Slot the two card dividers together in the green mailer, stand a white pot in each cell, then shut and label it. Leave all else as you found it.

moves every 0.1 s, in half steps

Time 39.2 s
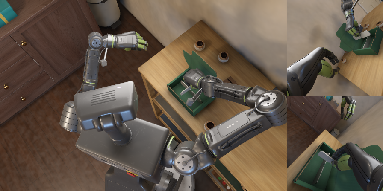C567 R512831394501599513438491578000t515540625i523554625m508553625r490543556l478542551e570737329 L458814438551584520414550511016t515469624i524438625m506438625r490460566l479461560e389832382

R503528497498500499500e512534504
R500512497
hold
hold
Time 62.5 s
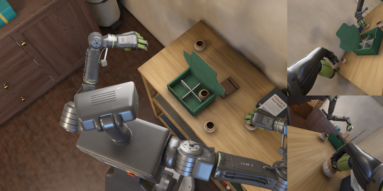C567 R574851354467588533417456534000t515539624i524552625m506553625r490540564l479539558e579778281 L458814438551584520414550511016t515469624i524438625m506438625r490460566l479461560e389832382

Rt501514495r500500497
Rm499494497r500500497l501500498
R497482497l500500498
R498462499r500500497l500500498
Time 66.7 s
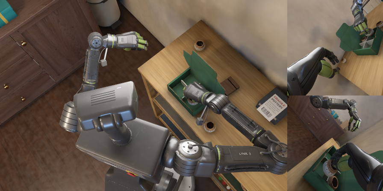C567 R509838384489595530423473558000t515540624i523552625m506553625r490542556l478542551e579783298 L458814438551584520414550511016t515469624i524438625m506438625r490460566l479461560e389832382

R500556497
R498548496
R497534497
R498524499
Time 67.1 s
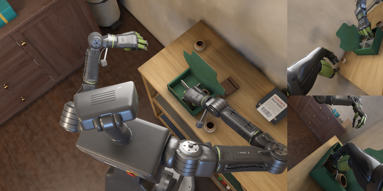C567 R509848384489595530423473558000t515540624i523552625m506553625r490542556l478542551e578787299 L458814438551584520414550511016t515469624i524438625m506438625r490460566l479461560e389832382

R500520497
hold
R498502499
hold
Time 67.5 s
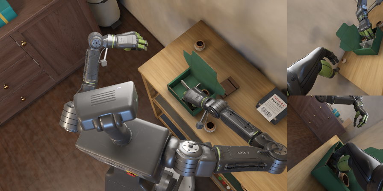C567 R509850384489595530423473558000t515540624i523552625m506553625r490542556l478542551e578789300 L458814438551584520414550511016t515469624i524438625m506438625r490460566l479461560e389832382

hold
R500500497t501510497i499495498m500496498r500501500
R503500497t500503499i500498499m500499499r500501500
R504498495t500499500i500501500m500501500r500499500
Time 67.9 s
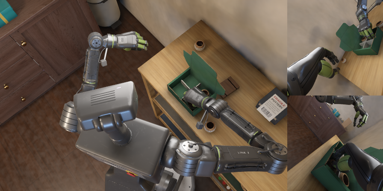C567 R510850384489595530423473558000t515540624i524553625m506554625r490543556l478542551e578788299 L458814438551584520414550511016t515469624i524438625m506438625r490460566l479461560e389832382

R504496495t500497500i500503500m500503500r500499500
R501486496t500495500i499505500m500505500
R500472497502500501500t500492500i501511500m500508500r500499504l501498504
R500448497i500507500l500499503
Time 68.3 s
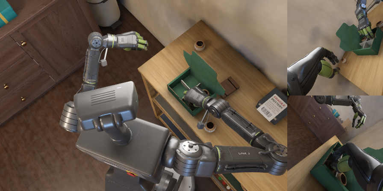C567 R510846383489595530423472558012t515533624i524561625m506560625r490541558l478541553e578787298 L458814438551584520414550511016t515469624i524438625m506438625r490460566l479461560e389832382

R498426499t500497500r500499507l501498506
R499414502l500500503
R499414502r500500504l500500503
R498430499r500500502l500500502
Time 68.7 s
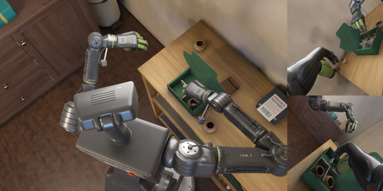C567 R510829383489594531423472558016t515531624i523563625m506563625r490541564l478540557e580780296 L458814438551584520414550511016t515469624i524438625m506438625r490460566l479461560e389832382

R498450499r500500502
R498472499
Rr500500501l501500501e501488506
hold
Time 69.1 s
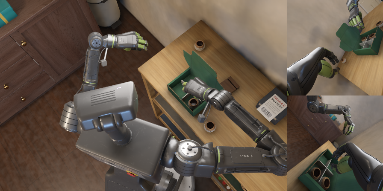C567 R510824383489595531423472558016t515531624i523563625m506563625r490540566l479540559e580777296 L458814438551584520414550511016t515469624i524438625m506438625r490460566l479461560e389832382

Rl501499501
B500500499
B498504492
B495510480
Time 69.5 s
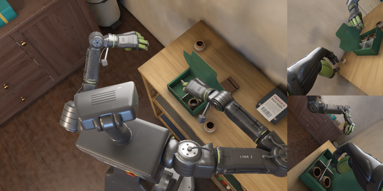C567 R511824382489595531424472559016t515531624i523563625m506563625r490540566l479539560e580777295 L460814437551584519414550512016t515469624i524438625m506438625r490460566l479461560e389832382

B493517465
B490523452
B488529441
B487533434
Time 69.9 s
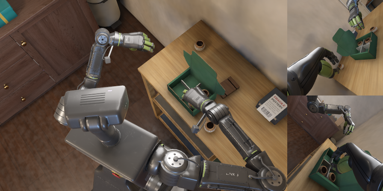C567 R509824372494595532434472570016t515531624i523563625m506563625r490540566l479539560e566777278 L467814434554584511417550525016t515469624i524438625m506438625r490460566l479461560e389832389

B487535429
B486535427
B486535429
B487533433
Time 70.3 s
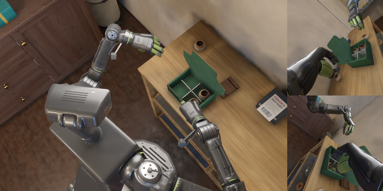C567 R504824358501595533451472582016t515531624i523563625m506563625r490540566l479539560e540777254 L477814428555584499424550542016t515469624i524438625m506438625r490460566l479461560e391832401

B489529441
B491523451
B493518463
B495511477
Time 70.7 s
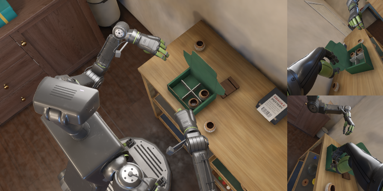C567 R500824351506595532462472588016t515531624i523563625m506563625r490540566l479539560e519777241 L482814424554584491431550552016t515469624i524438625m506438625r490460566l479461560e395832409

hold
hold
hold
hold
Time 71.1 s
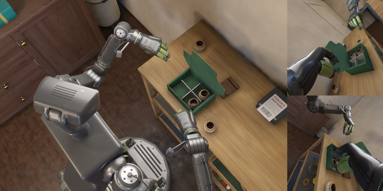C567 R501824350506595532463472589016t515531624i523563625m506563625r490540566l479539560e517777239 L483814423554584491431550553016t515469624i524438625m506438625r490460566l479461560e395832410

hold
hold
hold
hold
hold
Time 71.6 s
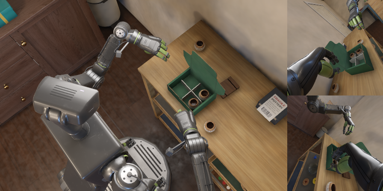C567 R500824350506595532463472589016t515531624i523563625m506563625r490540566l479539560e517777239 L483814423554584491431550553016t515469624i524438625m506438625r490460566l479461560e395832410

R512494492506506499500 L510506516500496500500
R527490483513512500500 L524514535501494498500
R541488474520518501500 L538520551504490498500
R551486469526522500500 L548526562504488498500
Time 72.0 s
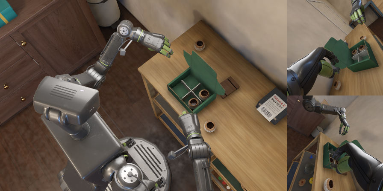C567 R506822347508591540470464589016t515531624i523563625m506563625r490540566l479539560e513775233 L488817430555584494429550550016t515469624i524438625m506438625r490460566l479461560e397831411

R555486467527524499500 L554528567504486498500
R552486470526524500500 L555528562504486501500
R536490481517518501500 L540520543504488501500
R519494489510510500500 L522508520
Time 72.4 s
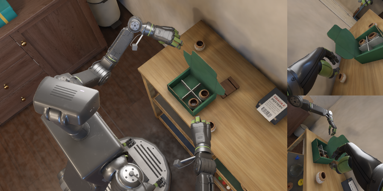C567 R517820342515583553485449585016t515531624i523563625m506563625r490540566l479539560e506771224 L499823443555584501425548545016t515469624i524438625m506438625r490460566l479461560e404827414

R508494493506504499500 L511504512501496498500
R508496493504504498500 L510502510501496498500
R507496495506504499500 L510504510
R507496495506502499500 L511504509502498501500
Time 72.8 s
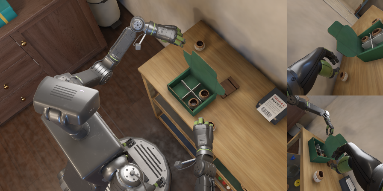C567 R519819341518581555488446583016t515531624i523563625m506563625r490540566l479539560e504770223 L502824446555583503424548543016t515469624i524438625m506438625r490460566l479461560e406826414

R508496493506502499500 L511504509502496501500e515498497
R508496493504504501500 L508504509e512490494
R511498496506506499500e494508495 L510498510501498498500e505486497
R507502498506504499500 L511510509502498501500e507496501
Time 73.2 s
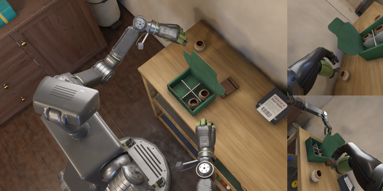C567 R522818340519579558490443582016t515531624i523563625m506563625r490540566l479539560e503771222 L505825448554584505423548542016t515469624i524438625m506438625r490460566l479461560e409825414

R508494493506504499500 L510504510503496500500
R512494492508506499500 L516504513
R517492488511508499500 L523508516500496500500
R521492486511510499500 L529510518502494501500
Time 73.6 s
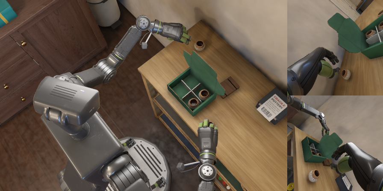C567 R525817338522576561493439579016t515531624i523563625m506563625r490540566l479539560e500776219 L509827451554584507422547540016t515469624i524438625m506438625r490460566l479461560e412823415

R523492485510512500500 L529512518503494500500
R521492486510512500500 L529512518503494500500
R528490484516514500500 L542516521503492503500
R539488477521518499500 L563524528503490503500e543458514
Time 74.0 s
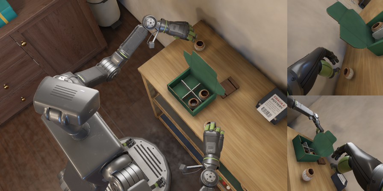C567 R531816335528570565501432573016t515531624i523563625m506563625r490540566l479539560e493785217 L517830455552584511419545537016t515469624i524438625m506438625r490460566l479461560e418820415

R540490476520518501500e450574498 L567532526504492501500e547456512
R531492481516514500500e462560503 L552538519504494501500
R518492491508510499500e478538505 L533540506503496500500
R505494497503504500500e492516504 L517536498
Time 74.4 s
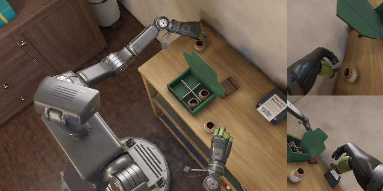C567 R539814331535563570508424564016t515531624i523563625m506563625r490540566l479539560e484797216 L529839459551585516417544535016t515469624i524438625m506438625r490460566l479461560e427812416

R497496500e499504502 L504526498
Re502500501
hold
hold
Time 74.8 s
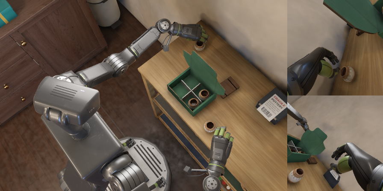C567 R539814331535562570509424564016t515531624i523563625m506563625r490540566l479539560e484798217 L530842459551584516417544535016t515469624i524438625m506438625r490460566l479461560e428812416

L497498500
hold
hold
R496496502
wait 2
L498500499
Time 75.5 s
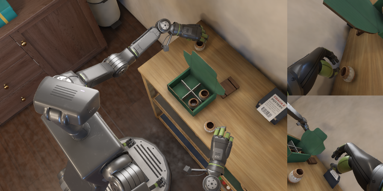C567 R539814331535562570509424564016t515531624i523563625m506563625r490540566l479539560e484798217 L530842459551584516417544535016t515469624i524438625m506438625r490460566l479461560e428812416

L503516500
L508530499
L510534498499498502500
L508530496
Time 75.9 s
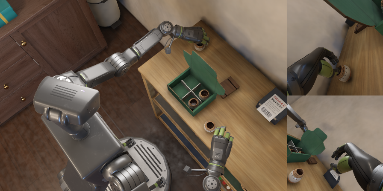C567 R539814331535562570509424564016t515531624i523563625m506563625r490540566l479539560e484798217 L532849459550585516416543534016t515469624i524438625m506438625r490460566l479461560e430809415

L503518497500500500500
hold
hold
hold
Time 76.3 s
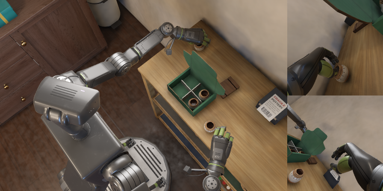C567 R539814331535562570509424564016t515531624i523563625m506563625r490540566l479539560e484798217 L532850459551585516417543534016t515469624i524438625m506438625r490460566l479461560e432808415

hold
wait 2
L496496502
hold
hold
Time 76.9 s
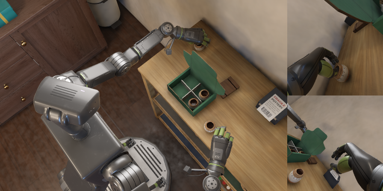C567 R539814331535562570509424564016t515531624i523563625m506563625r490540566l479539560e484798217 L532850459551585516417543534016t515469624i524438625m506438625r490460566l479461560e432808415

hold
Lt500495500i500505500m500505500
hold
Lt500495500i500506500m500505500
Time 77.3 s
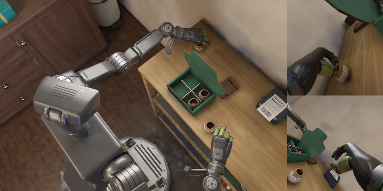C567 R539814331535562570509424564016t515531624i523563625m506563625r490540566l479539560e484798217 L532850459551585516417543534010t515466625i524441626m506441625r490460566l479461560e432808415

Lt500495500i500506500m500505500
Lt500495500i500506500m500505500
Lt500495500i500505500m500505500
Lt500498499i499502499m500501499
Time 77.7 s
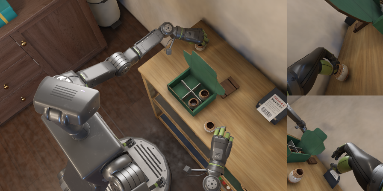C567 R539814331535562570509424564016t515531624i523563625m506563625r490540566l479539560e484798217 L532850459551585516417543534001t515462625i524446626m506446626r490460566l479461560e432808415

Lt500493497i499504498m500502498r500500498l500500499
Lt501488495i498506497m499504497r500500497l501500497
Lt501487495m499505497
Li498507497r500500497l501499497
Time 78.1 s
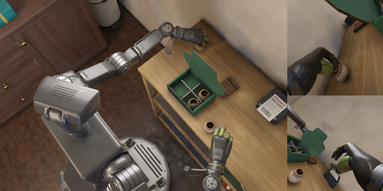C567 R539814331535562570509424564016t515531624i523563625m506563625r490540566l479539560e484798217 L532850459551585516417543534000t515460624i524447626m506447625r490460564l479461557e432808415

Lt502488496m500505498r500500497l501500497
L496486499t502490497i499506498m500504499r500500497
L496466499t502491497i499505498r500500497l500500498
L497454500r500500497l500500498
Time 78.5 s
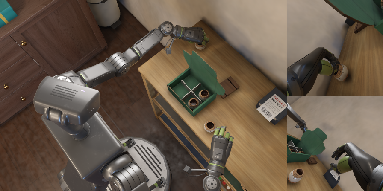C567 R539814331535562570509424564016t515531624i523563625m506563625r490540566l479539560e484798217 L532847459551585516417543534000t515461624i524447625m506447625r491460560l479461554e431809415

L497452500l500500498
L497464500t501489496i499506498m500504498r499499498l500499498
L497482500t502487496i498506498
Lt502486495i498507497m500505497
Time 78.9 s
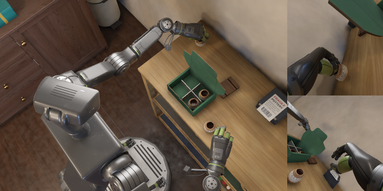C567 R539814331535562570509424564016t515531624i523563625m506563625r490540566l479539560e484798217 L532840459551585516417543534000t515461624i524447625m506447625r490459558l479460552e430809416

Lr500499499l500499499
hold
L490488497498502499500r500499499l500499499
L478476492500504500500
